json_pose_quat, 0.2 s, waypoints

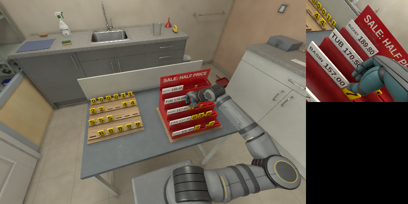R 438 -213 174, 7 0 -100, 100 6 7, 17, tips 12 24 105, 17 54 105, 3 54 106. Base. Head -17 46. Camera 16 135 702, 67 -20 -72, -28 -96 0
{"arm": {"position": [0.438, -0.213, 0.174], "rotation": [0.027, 0.684, 0.728, 0.024], "gripper": 0.017, "thumb": [0.012, 0.024, 0.105], "index": [0.017, 0.054, 0.105], "middle": [0.003, 0.054, 0.106]}, "base": [0.000, 0.000, 0.000], "head": [-0.288, 0.799]}

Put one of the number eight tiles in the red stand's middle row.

{"arm": {"position": [0.437, -0.154, 0.175], "rotation": [0.032, 0.687, 0.725, 0.026], "thumb": [0.013, 0.024, 0.105]}, "head": [-0.290, 0.799]}
